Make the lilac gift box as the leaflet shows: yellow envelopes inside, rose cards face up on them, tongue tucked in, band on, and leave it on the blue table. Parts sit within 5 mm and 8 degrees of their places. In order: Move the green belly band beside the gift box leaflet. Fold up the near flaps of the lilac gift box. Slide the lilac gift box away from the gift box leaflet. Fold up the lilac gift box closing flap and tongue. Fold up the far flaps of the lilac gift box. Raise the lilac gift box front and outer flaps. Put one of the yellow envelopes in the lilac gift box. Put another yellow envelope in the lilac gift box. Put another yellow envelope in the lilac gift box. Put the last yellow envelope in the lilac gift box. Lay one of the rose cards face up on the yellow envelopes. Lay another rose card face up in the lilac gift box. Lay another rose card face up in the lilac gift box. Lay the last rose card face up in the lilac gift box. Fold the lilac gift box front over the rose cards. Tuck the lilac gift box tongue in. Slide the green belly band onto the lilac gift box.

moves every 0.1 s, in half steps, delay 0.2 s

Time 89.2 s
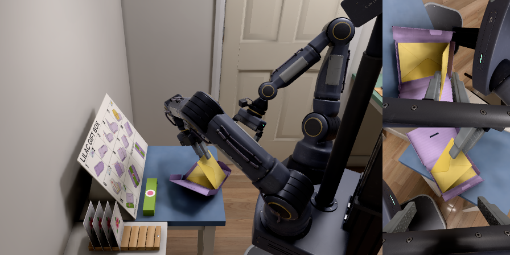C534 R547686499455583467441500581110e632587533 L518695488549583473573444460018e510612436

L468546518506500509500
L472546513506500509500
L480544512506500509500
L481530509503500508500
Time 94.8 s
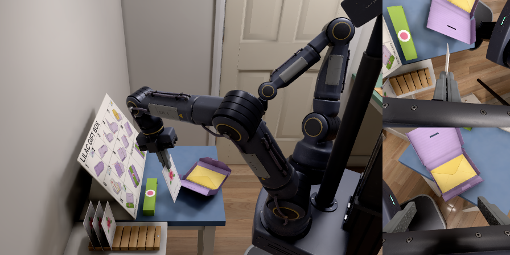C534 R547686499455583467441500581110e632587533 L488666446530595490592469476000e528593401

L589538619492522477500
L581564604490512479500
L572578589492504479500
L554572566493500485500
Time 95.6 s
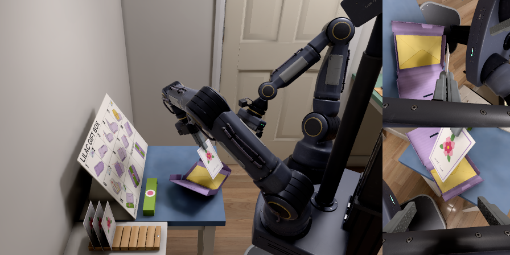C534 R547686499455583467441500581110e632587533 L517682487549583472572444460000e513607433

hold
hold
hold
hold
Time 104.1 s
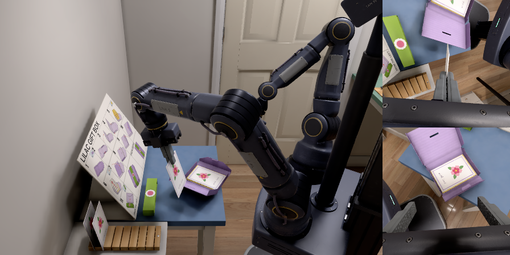C534 R547686499455583467441500581110e632587533 L491666450531594488590467472000e528593402

L582534610493522481500
L576558599490510479500
L567572584491502481500
L556572568493500483500
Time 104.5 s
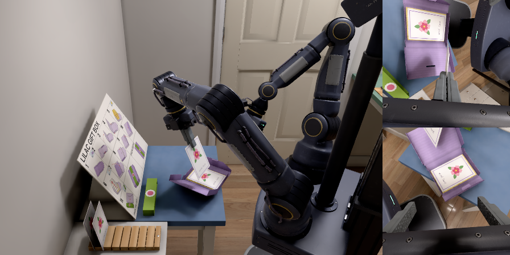C534 R547686499455583467441500581110e632587533 L507669474540589477578454457000e520597417

L541556548496498487500
L525538530497498492500
L515516514
hold
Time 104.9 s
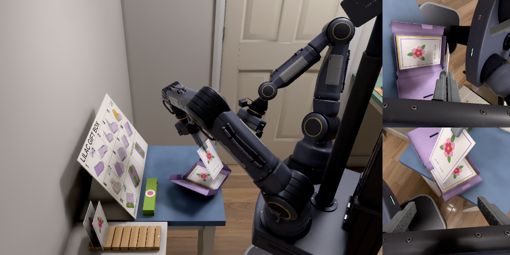C534 R547686499455583467441500581110e632587533 L517683487550582472572443460000e514607433

hold
hold
L500500498
hold
L500500498
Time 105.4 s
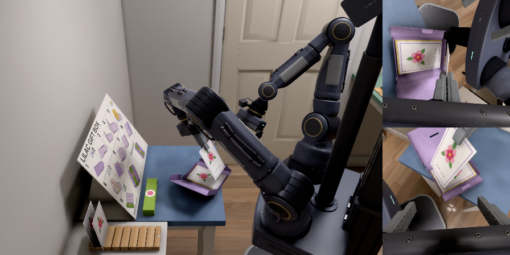C534 R547686499455583467441500581110e632587533 L518684488550582472572443460000e513608435

L499502496
hold
hold
hold
L502522498
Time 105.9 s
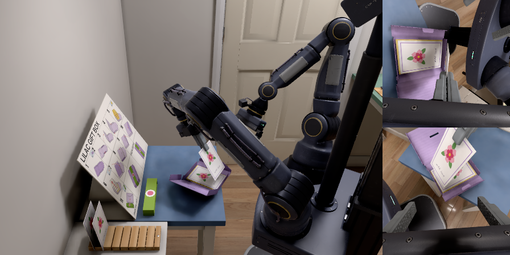C534 R547686499455583467441500581110e632587533 L518684488550582472572443460000e513608435

L503544495
L507550493500500498500
L509540494
L506524497
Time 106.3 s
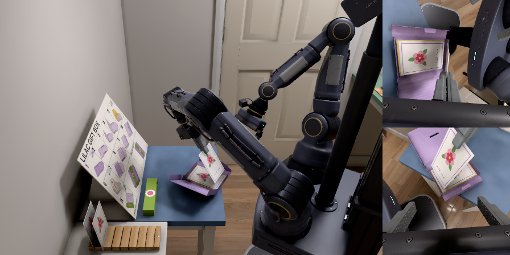C534 R547686499455583467441500581110e632587533 L518689487550582472572443460000e512610435

L504512497500500502518
hold
L502498498500500500500
hold
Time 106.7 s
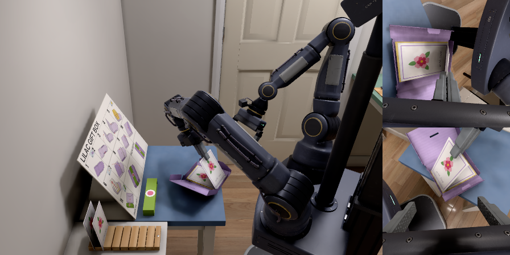C534 R547686499455583467441500581110e632587533 L519695487550582472572443460000e511612436

hold
hold
L500500500
L489508506503500504500
L478516512503500508500
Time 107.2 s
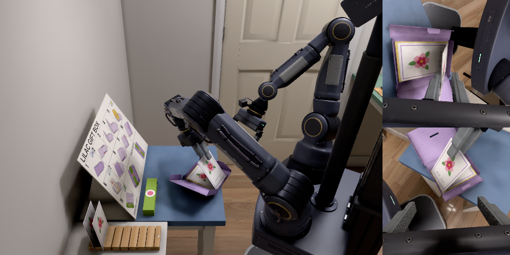C534 R547686499455583467441500581110e632587533 L519695487550582472572442460018e511612436

L468528516506500509500
L467536520506500509500
L467544518506500509500
L472546517506500509500
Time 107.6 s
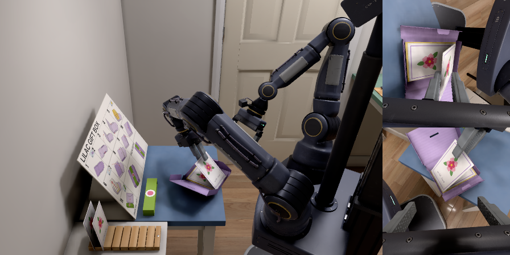C534 R547686499455583467441500581110e632587533 L515698489547584474574446459018e510613438

L478546512506500509500
L481538509505500507500
L481520509503500506500
L481500509
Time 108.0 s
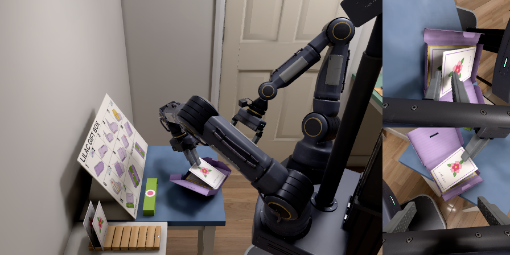C534 R547686499455583467441500581110e632587533 L509708493542588477577452457018e508618441

L489494506
hold
hold
hold
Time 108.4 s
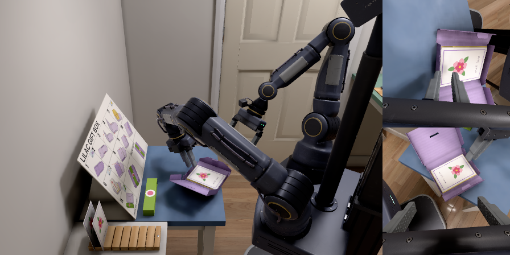C534 R547686499455583467441500581110e632587533 L505710494540589478578454457018e507620443

hold
hold
L502498500
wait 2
L495444470501492506500
L485392438502486510500
L472370407504482513500
L464392393504482511500
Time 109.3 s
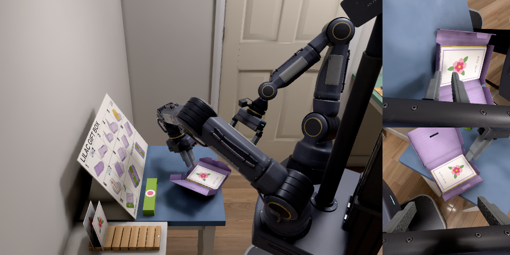C534 R547686499455583467441500581110e632587533 L505707493539589478579455458018e508618441

L449418377504482511500
L439444366502482512500
L434460361502482512500
L432466363502482512500
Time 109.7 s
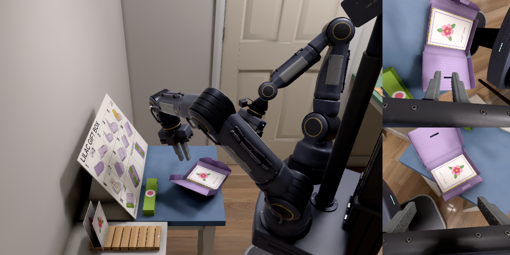C534 R547686499455583467441500581110e632587533 L497684472533593486588464468018e517600418

L428468364502482512500
L422470365502482512500
L406478376502482512500
L389490395502482512500
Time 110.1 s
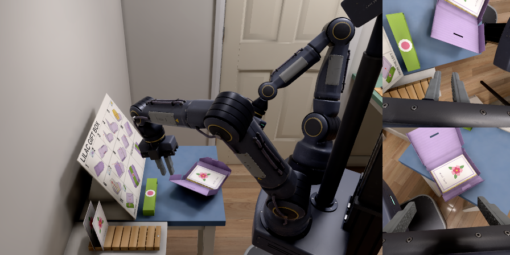C534 R547686499455583467441500581110e632587533 L483677444526596492594473479018e525594402

L369506423502482512500
L356518443502482514500
L357524459502484514500
L375524468502486512500
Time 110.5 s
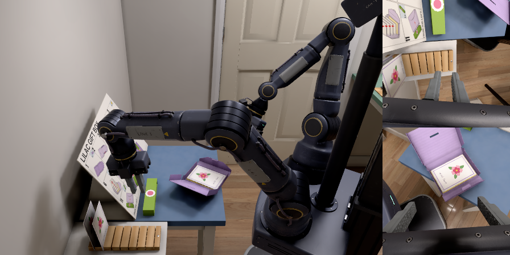C534 R547686499455583467441500581110e632587533 L461674421519598497598480491018e521598397

L411526481501490508500
L448530491501494506500
L482536499501498506500
L503540504499500506500
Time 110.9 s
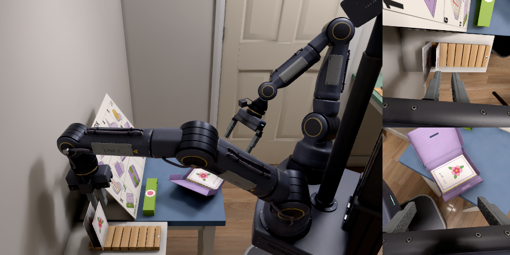C534 R547686499455583467441500581110e632587533 L436679413513599500599487501018e506613400

L511540504499500506500
L511536502499500506500
L508524501
hold
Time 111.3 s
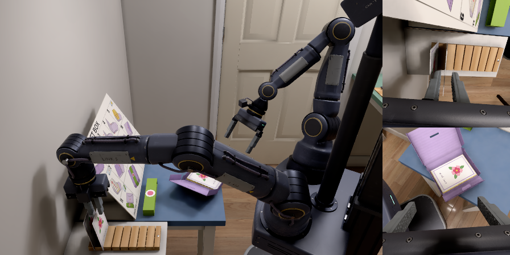C534 R547686499455583467441500581110e632587533 L434687413509600500600491502018e505615400

hold
hold
hold
hold
L502498502
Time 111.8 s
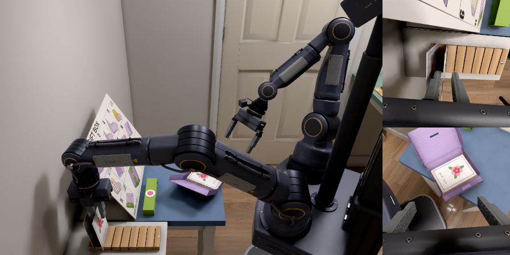C534 R547686499455583467441500581110e632587533 L435691414507600500600493502018e506614399

hold
hold
hold
L502498500500500500482
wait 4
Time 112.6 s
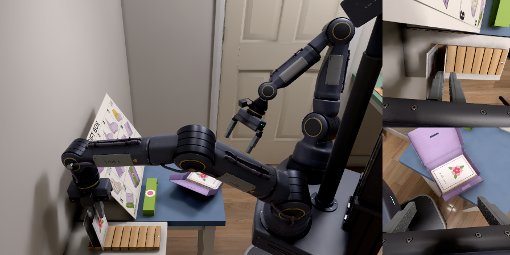C534 R547686499455583467441500581110e632587533 L435691414507600500600493502003e506614399

hold
L502482500
L500452500
L529432505502500498500
L587432512501500492500
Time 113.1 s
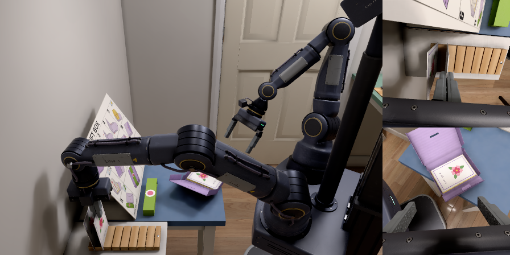C534 R547686499455583467441500581110e632587533 L435689414507600500600493502000e506614399

L635440518500500488500
L652442523500500486500
L643452541499506484500
L633458569497516482500
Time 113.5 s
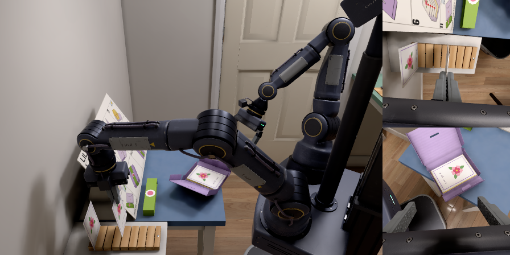C534 R547686499455583467441500581110e632587533 L453676416513599500599487502001e517602397

L620468595497526480500
L602476612495534481500
L594480624495538481500e482504536
L588482627497538482500
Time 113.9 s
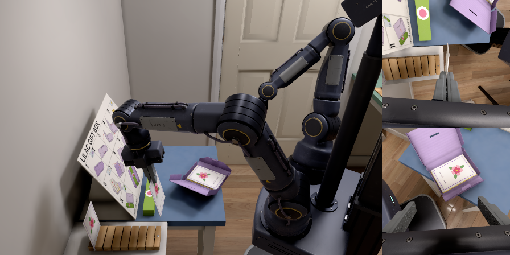C534 R547686499455583467441500581110e632587533 L478668431524597496596476490000e530592396

L588486625497536482500
L588494623497536482500
L588514623495532481500
L582542612492518479500
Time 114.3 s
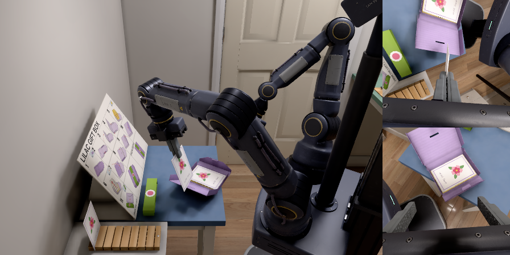C534 R547686499455583467441500581110e632587533 L496665457533593485587463466000e526593405

L578566600490508477500
L567576582490502479500
L553568562493500485500
L536550543496498490500
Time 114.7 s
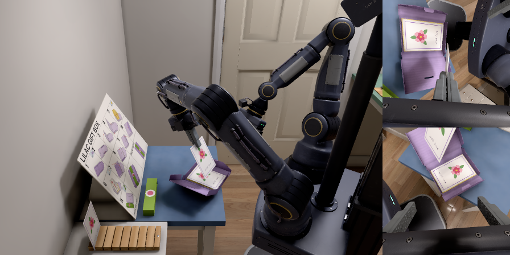C534 R547686499455583467441500581110e632587533 L511675480544586475575449458000e518601423

L520530523497498494500
L510512509
hold
hold
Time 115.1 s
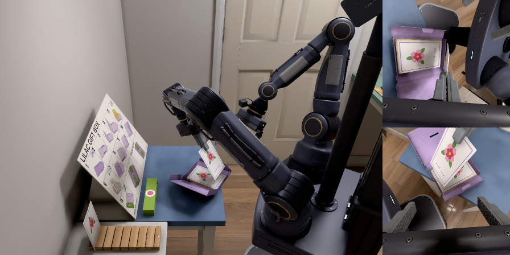C534 R547686499455583467441500581110e632587533 L518684488550582472572442461000e513608435

hold
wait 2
L499500496
hold
hold
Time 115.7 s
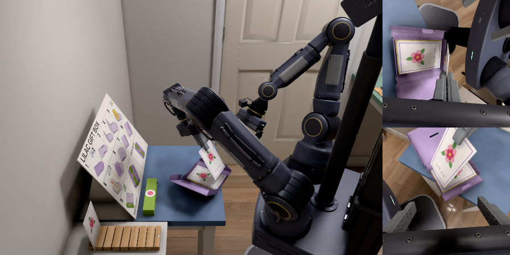C534 R547686499455583467441500581110e632587533 L518684488550582472572443461000e513608435

hold
L502522498
L503542495
L507548493
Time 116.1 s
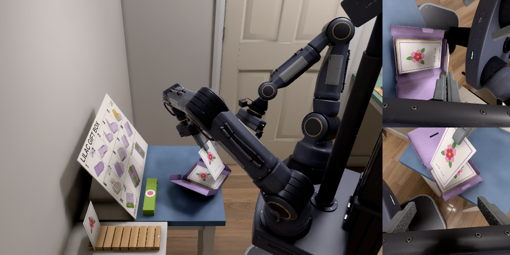C534 R547686499455583467441500581110e632587533 L518684488550582472572443461000e513608435

L509540494
L507524495
L504512497500500500518
hold
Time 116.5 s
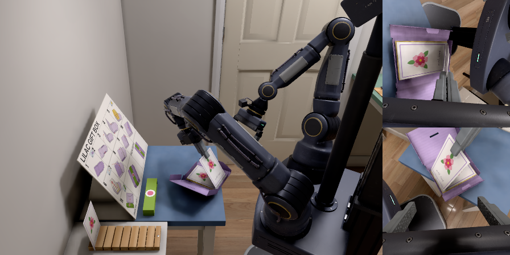C534 R547686499455583467441500581110e632587533 L519693487550582472572442461000e511611436

hold
hold
hold
hold
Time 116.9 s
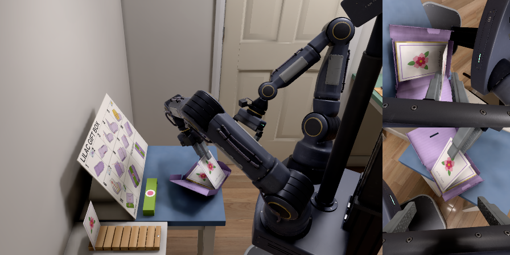C534 R547686499455583467441500581110e632587533 L519694487550582472572442461018e511611436

L498500498
L489506504503500504500
L478516512505500507500
L470528517506500509500
L465538520506500509500
L465544520506500509500
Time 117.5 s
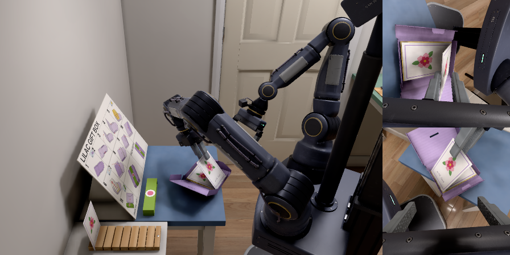C534 R547686499455583467441500581110e632587533 L516696488548583474573445460018e510612437

L472546515506500509500
L479546510506500509500
L481540509503500508500
L481522509503500506500
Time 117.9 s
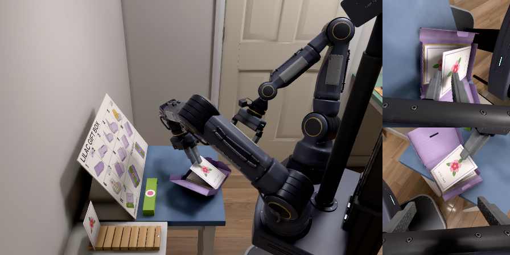C534 R547686499455583467441500581110e632587533 L510705492543587476576451458018e508617440

L482502511
L489494506
hold
hold
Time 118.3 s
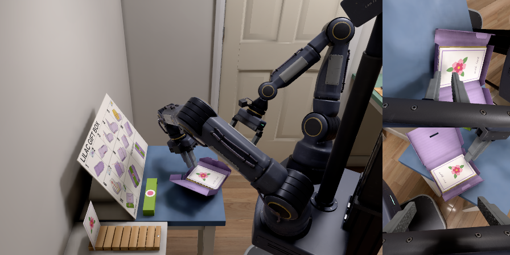C534 R547686499455583467441500581110e632587533 L505710494540589478578455457018e507620442

L495442468501494506500
L485388434502486510500
L471366401504482513500
L460390385504482511500
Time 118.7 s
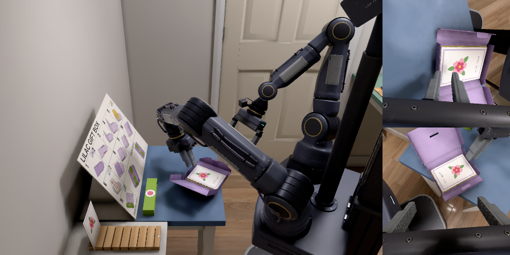C534 R547686499455583467441500581110e632587533 L505707493539589479579455458018e508618441

L446422371502482512500
L434444361502482512500
L431458356502482512500
L426464352502482512500
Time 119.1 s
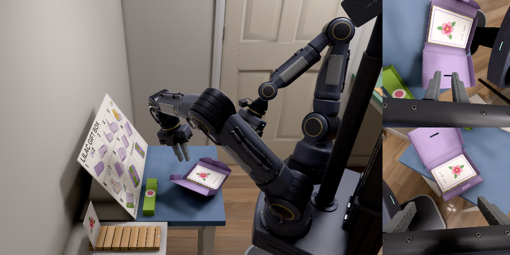C534 R547686499455583467441500581110e632587533 L497684471533593486588464468018e517600418

L423468357502482512500
L416472366502482512500
L392482380502482512500
L372496404502482512500
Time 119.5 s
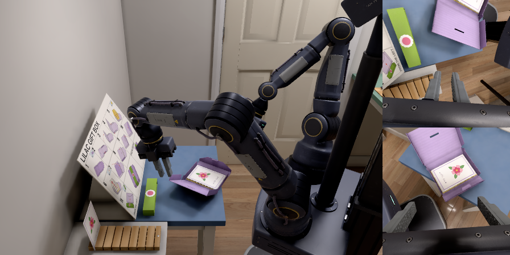C534 R547686499455583467441500581110e632587533 L482676441526596492594472479018e525594401

L351510432502482514500
L346518453502484514500
L361520471502486512500
L376520476502486510500
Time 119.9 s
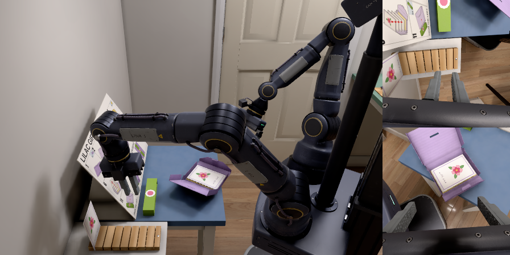C534 R547686499455583467441500581110e632587533 L457675420519598497598481491018e518601398

L404520484501490508500
L433526489501494506500
L465532496501496506500
L492538501499498506500
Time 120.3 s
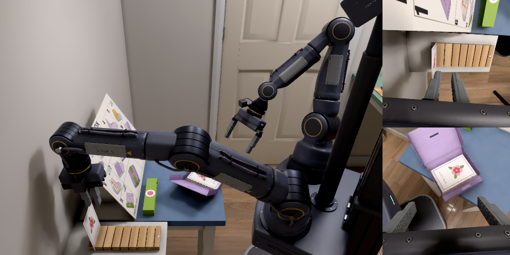C534 R547686499455583467441500581110e632587533 L431679414513599500599487500018e501619403

L509540503499500506500
L513542502501500506500
L510532500501500506500
L506516501
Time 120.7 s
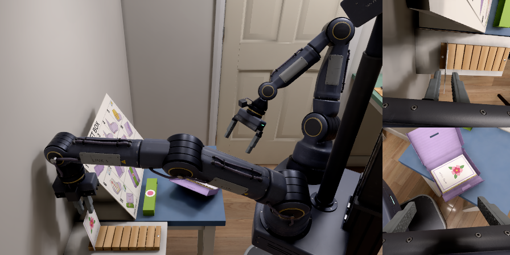C534 R547686499455583467441500581110e632587533 L427686413510600500600490501018e499623403

hold
hold
hold
hold
L505496503
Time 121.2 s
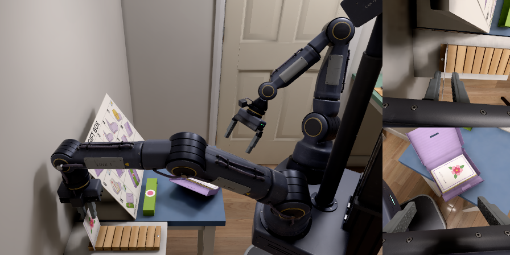C534 R547686499455583467441500581110e632587533 L428691413507600500600493501018e501621401

hold
hold
hold
L502498500500500500482
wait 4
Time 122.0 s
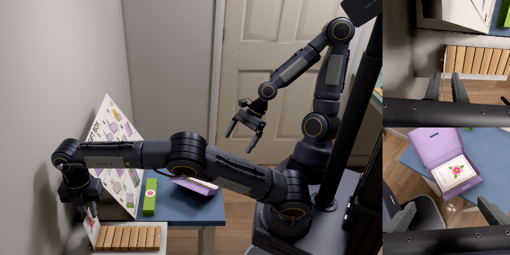C534 R547686499455583467441500581110e632587533 L428691413507600500600493501018e501620401

hold
L502494500
L500468500
L506440501
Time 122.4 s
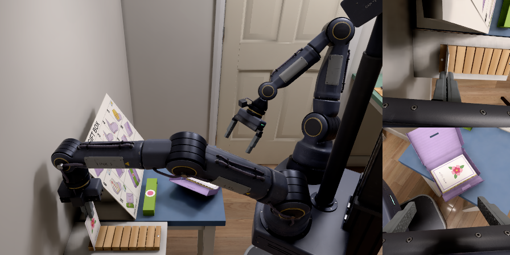C534 R547686499455583467441500581110e632587533 L428691413507600500600493501000e501620401

L550436506499500496500
L599450510501500492500
L632454514500500490500
L640456515500500488500
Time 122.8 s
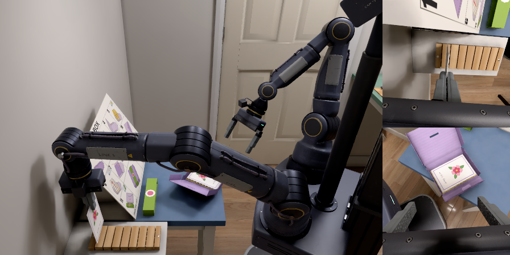C534 R547686499455583467441500581110e632587533 L434681414509600500600491501000e504616401

L640458527500502488500
L635460542500504486500
L623466568497514484500
L609474591497526482500
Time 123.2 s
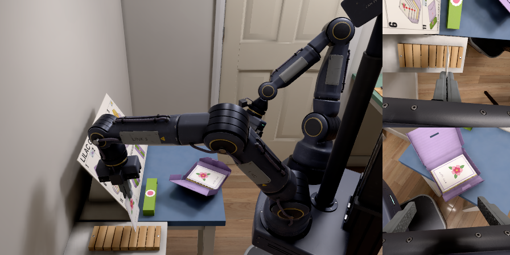C534 R547686499455583467441500581110e632587533 L462672419516599500599484501000e522598396

L596478610497534482500
L589482617495536483500e483504533
L585484617495536483500
L583484616497534482500
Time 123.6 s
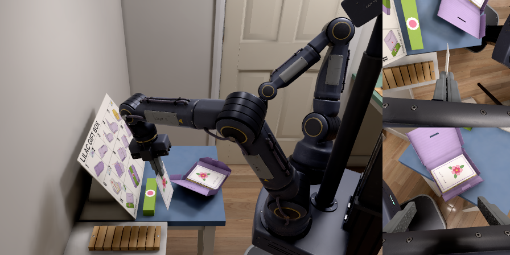C534 R547686499455583467441500581110e632587533 L483667438527596494595472483000e530592398

L581492616497534482500
L580506614497534484500
L579532606495524483500
L575556597490510479500
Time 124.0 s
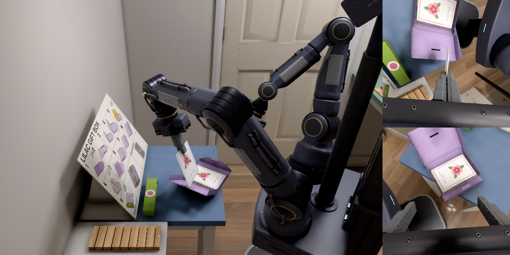C534 R547686499455583467441500581110e632587533 L499665462535592483584461462000e524594408

L567570584490500479500
L556572570491498483500
L543556548494498489500
L528538532497500492500
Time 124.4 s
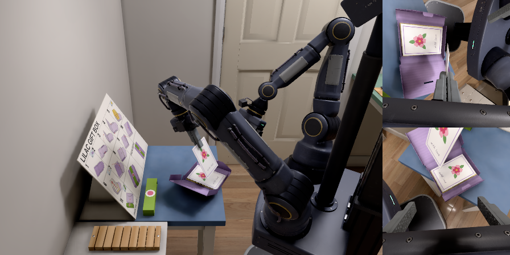C534 R547686499455583467441500581110e632587533 L513677482546585474574447459000e516602426

L515520516
hold
hold
hold
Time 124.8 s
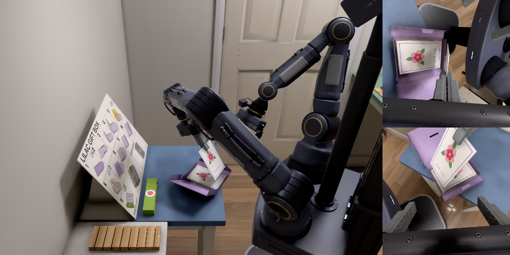C534 R547686499455583467441500581110e632587533 L518684488550582472572443460000e513608435

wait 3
L500500498
hold
hold
L502498498
hold
L502506498
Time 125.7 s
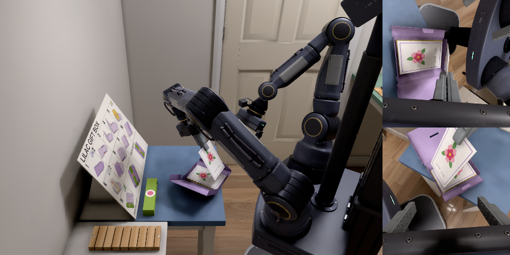C534 R547686499455583467441500581110e632587533 L518684488550582472572443460000e513608435

L503526495
L505542493
L507544493
L507536495
L505520495500500500500
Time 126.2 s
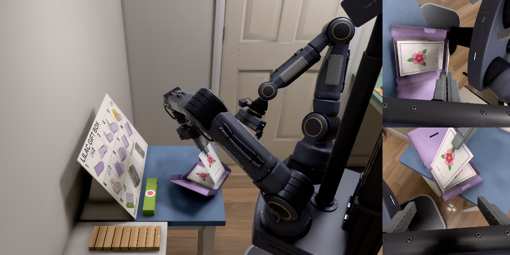C534 R547686499455583467441500581110e632587533 L518689487550582472572443460000e512609435

L502508498500500500518
hold
hold
L502498498
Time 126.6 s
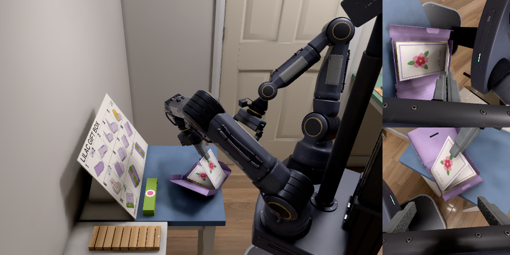C534 R547686499455583467441500581110e632587533 L519694487550582472572443460000e511611436

hold
hold
L496502501
L485510509503500504500
